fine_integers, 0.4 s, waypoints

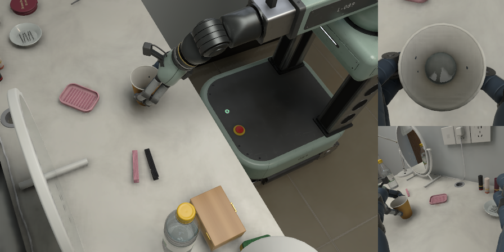R 604 -261 995, 69 72 -8, 70 -69 -19, 126, tips 0 -75 146, 12 74 147, -12 74 147. L 618 75 803, 42 -33 -85, -63 -77 -1, 59, tips 0 40 145, 12 -37 147, -12 -36 147. Camera 844 599 1566, -30 -42 -85, -89 45 9
60410,-26097,99501,-18359,-5815,-15589,12610,0,-7487,14559,1152,7361,14675,-1152,7361,14675,61754,7549,80325,26866,-9650,7807,5934,0,4005,14545,1151,-3677,14657,-1151,-3599,14652

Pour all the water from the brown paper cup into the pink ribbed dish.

60397,-26070,99516,-18360,-5818,-15589,12610,0,-7487,14559,1151,7360,14675,-1152,7360,14675,63927,7502,83544,27391,-10869,7508,4248,0,3405,14445,1152,-3118,14627,-1151,-3099,14552
